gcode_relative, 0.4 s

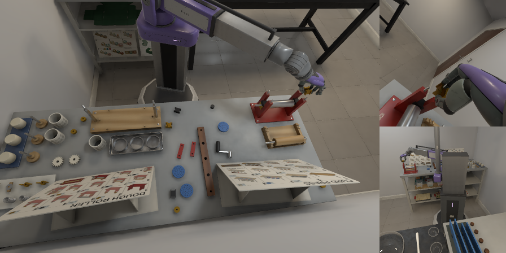R 378 788 1053, 9 29 -95, -26 93 25, 18, tips 16 32 121, 21 65 123, 4 65 123, -13 83 120, -27 84 106. Base. Camera 992 273 1705, -44 -1 -90, -16 98 7

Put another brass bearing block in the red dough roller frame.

G91 G1 X-1.0 Y-1.3 Z-18.3 A0.1 B-0.5 C1.0 S2.9
